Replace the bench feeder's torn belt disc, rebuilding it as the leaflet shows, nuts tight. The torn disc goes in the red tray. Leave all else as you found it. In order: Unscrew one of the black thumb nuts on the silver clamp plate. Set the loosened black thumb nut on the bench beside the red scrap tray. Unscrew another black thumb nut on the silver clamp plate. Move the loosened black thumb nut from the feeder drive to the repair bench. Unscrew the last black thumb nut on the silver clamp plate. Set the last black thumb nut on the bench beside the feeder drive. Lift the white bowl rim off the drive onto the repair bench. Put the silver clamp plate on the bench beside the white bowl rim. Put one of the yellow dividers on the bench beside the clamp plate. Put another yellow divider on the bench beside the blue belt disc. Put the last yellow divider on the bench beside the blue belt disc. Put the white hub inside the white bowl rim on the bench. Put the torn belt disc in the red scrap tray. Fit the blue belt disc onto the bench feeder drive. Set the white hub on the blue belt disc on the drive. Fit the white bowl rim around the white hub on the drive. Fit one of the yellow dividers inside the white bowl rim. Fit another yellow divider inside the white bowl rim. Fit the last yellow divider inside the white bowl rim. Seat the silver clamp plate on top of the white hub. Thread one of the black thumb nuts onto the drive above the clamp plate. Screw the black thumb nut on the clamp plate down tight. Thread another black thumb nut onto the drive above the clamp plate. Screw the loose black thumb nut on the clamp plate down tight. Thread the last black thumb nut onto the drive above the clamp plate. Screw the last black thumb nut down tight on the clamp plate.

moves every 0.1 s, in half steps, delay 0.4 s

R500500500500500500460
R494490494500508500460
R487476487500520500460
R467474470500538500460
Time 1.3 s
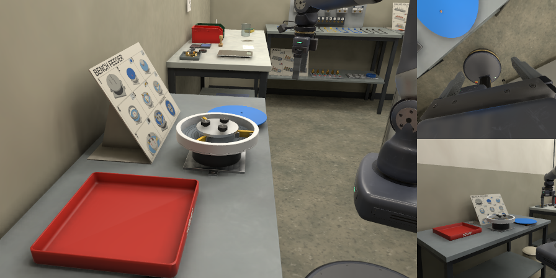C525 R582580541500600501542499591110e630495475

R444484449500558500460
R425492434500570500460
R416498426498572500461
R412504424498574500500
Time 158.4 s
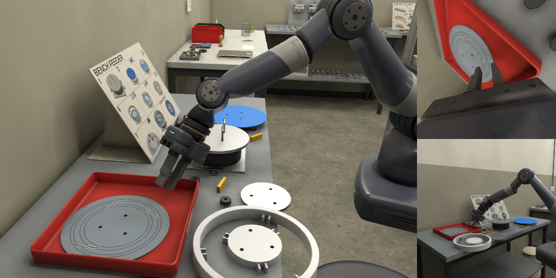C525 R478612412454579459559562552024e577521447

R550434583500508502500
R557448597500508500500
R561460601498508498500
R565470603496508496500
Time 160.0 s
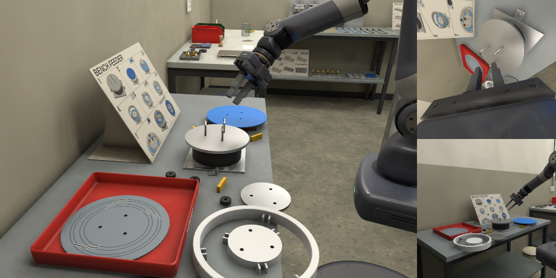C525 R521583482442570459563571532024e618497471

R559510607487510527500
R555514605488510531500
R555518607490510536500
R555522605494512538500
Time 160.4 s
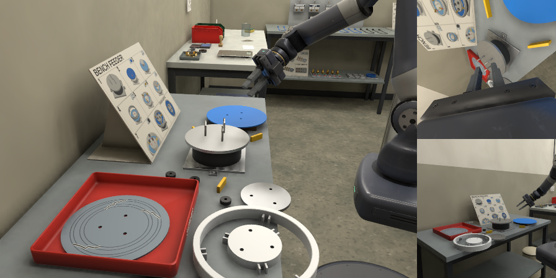C525 R534584505432558456555581522024e621498480

R555528603496514540500
R551542597498516542500
R546556588498516540500
R537574568497514530500
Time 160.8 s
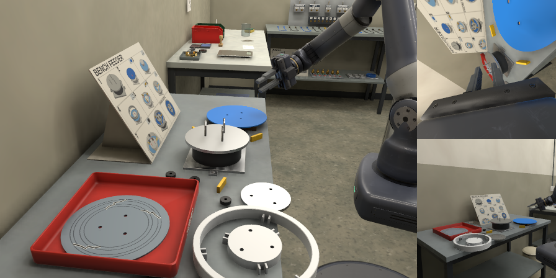C525 R547587528417536457535593511024e622504497

R524582545493512518500
R511570523490506507500
R504552506490502500500
R500528500
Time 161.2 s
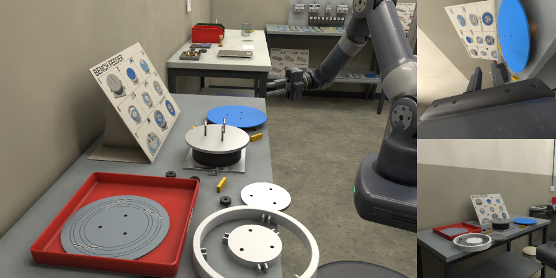C525 R558598548406509467507599507024e625518519

R500508498
hold
hold
hold
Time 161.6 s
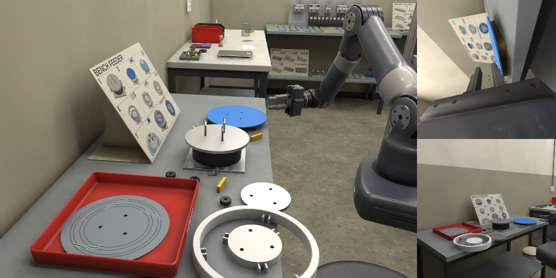C525 R560612552405502470502600500024e625533532

hold
hold
R498498496
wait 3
R500516496
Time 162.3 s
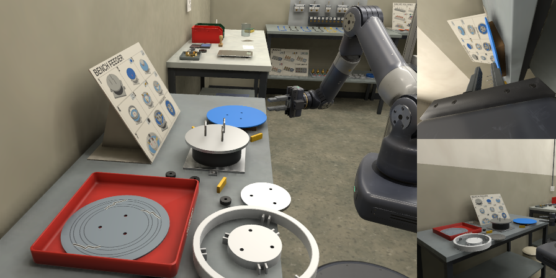C525 R560612552405503470503600501024e625534532

R500532492
R494530492
R486518491
R478508491
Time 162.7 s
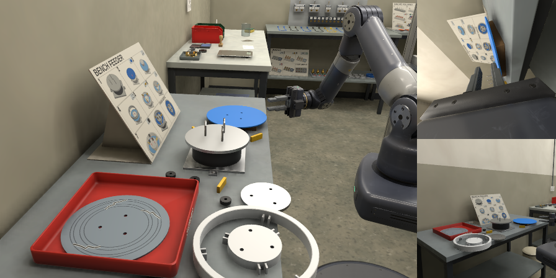C525 R560612552405503470503600501024e625533532

R474502491
R474498491
R478498491
hold
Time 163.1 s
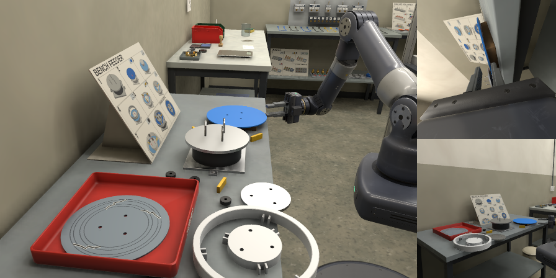C525 R558618550405503470503600501024e623538534

R498500498
hold
hold
R500498498500500500476
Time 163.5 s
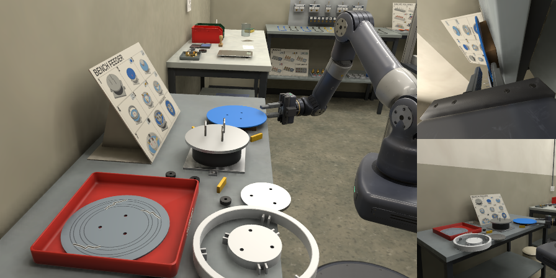C525 R553618548405503470503600501024e619538533

hold
hold
hold
hold
R500498500500500500500
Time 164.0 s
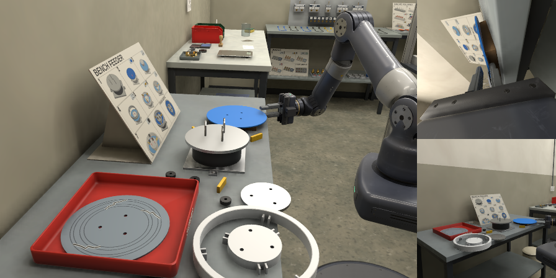C525 R553618548405503470503600501018e619538533

hold
R502494500498500506500
R502488498498502510500
R502478498
R500466496
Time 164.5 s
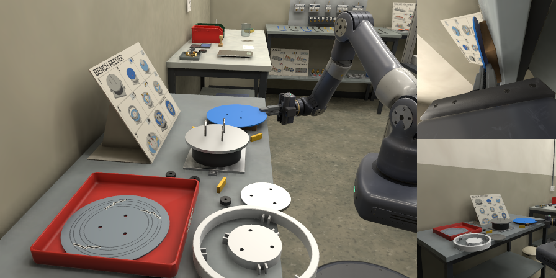C525 R553618548405503470503600500003e619538533

R498448494500498502500
R497432484
R492426460
R485430435
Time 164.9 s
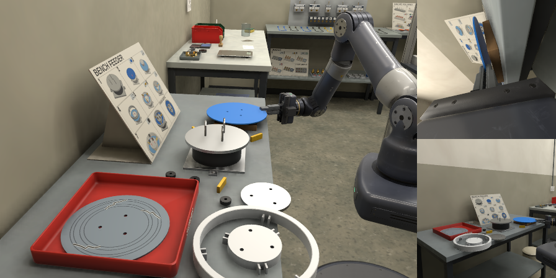C525 R553616548404500471500600499003e619537533

R478442415
R475456401
R473468395
R473476395
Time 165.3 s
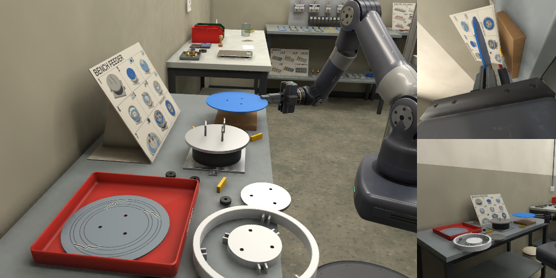C525 R552605546404500471500600500003e620527526

R473482393
R473486391
R473492391498496502500
R473496393
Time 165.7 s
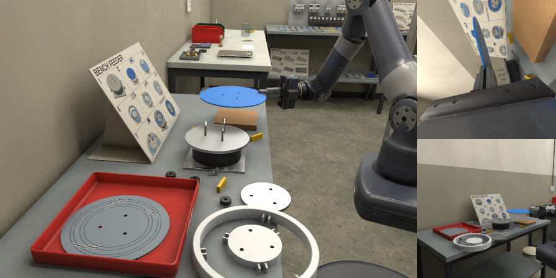C525 R546593524404499471500600500003e617515512

R473500397500498502500
R475506403
R484514429
R490520455
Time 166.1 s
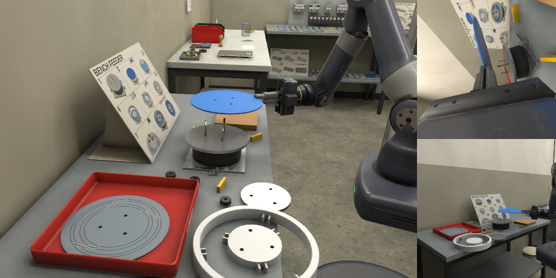C525 R539590501405499470499600499003e610509499

R497512480
R500504494
hold
hold
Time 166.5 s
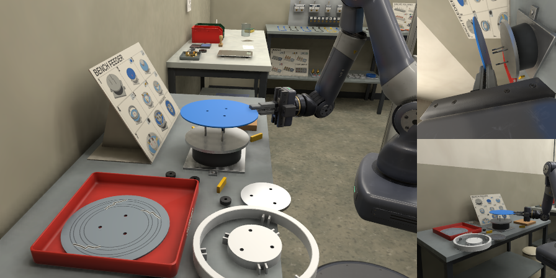C525 R534592481405499469499600499003e602509490

hold
hold
R502496502
hold
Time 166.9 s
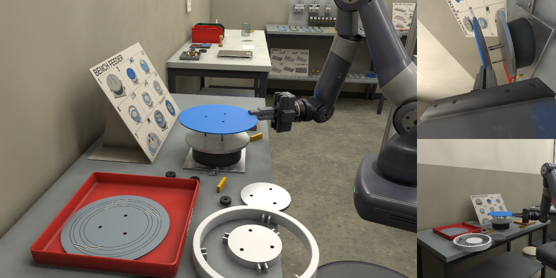C525 R533594478405499469499600499003e599510489

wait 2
R500502500
R500504500500500500500
R500506500
R500506500
R500508500500500502500
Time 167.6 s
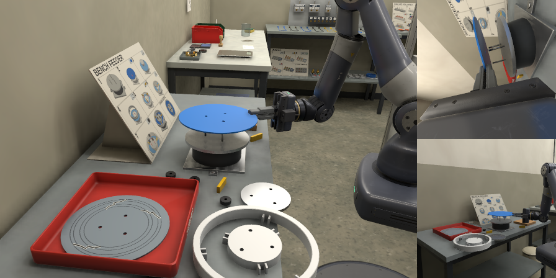C525 R533594479405499469499600499003e599510489

R502508500
R502512500
R502516500
R502524500
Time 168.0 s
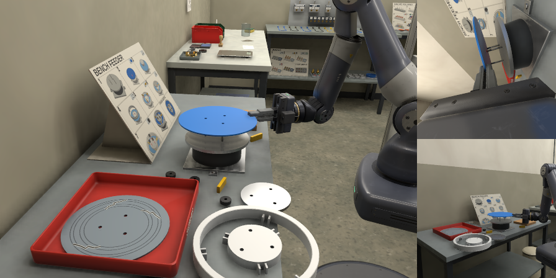C525 R533595479405500469500600500003e598511490

R502530500
R500530502
R500526500
R502520500
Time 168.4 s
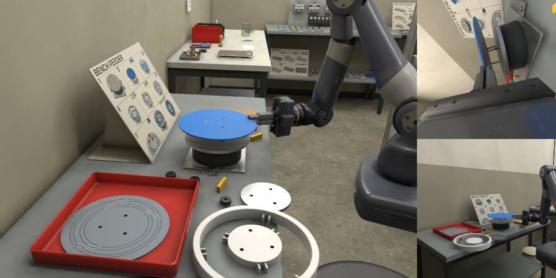C525 R533598478405500469500600500003e595514492

R502512500
R502508500
R502504500
hold
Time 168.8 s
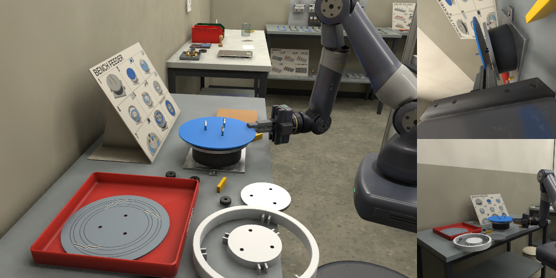C525 R533605479405500469500600500003e590520496

hold
R502500500500500500515
hold
hold
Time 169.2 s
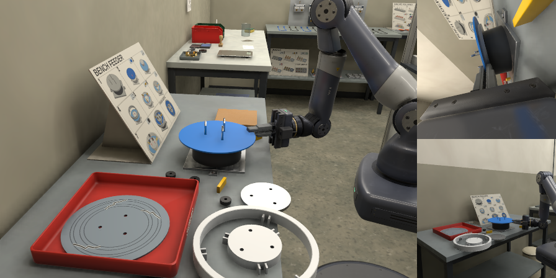C525 R533608479405500469500600500003e588523498

hold
R504498500
R510498502
R518498507
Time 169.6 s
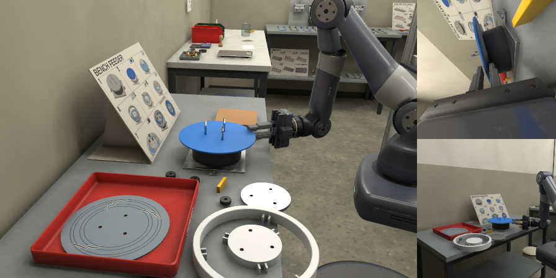C525 R533608479405500469500600500018e588523498

R526498509
R526492509
R522480507
R514478503
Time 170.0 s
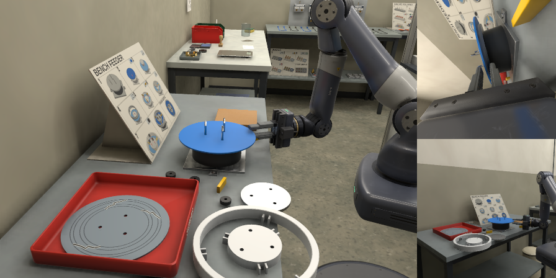C525 R534608479405500469500600500018e588523498

R508488500
hold
hold
hold
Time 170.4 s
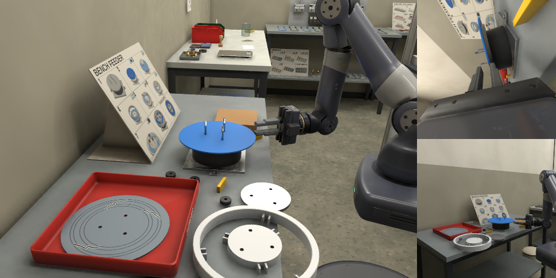C525 R539605481405500469500600500018e592521501

R502478498506496504540
R502454496511490511540
R502428494521480515540
R503416484529470517540
R502424458535458516540
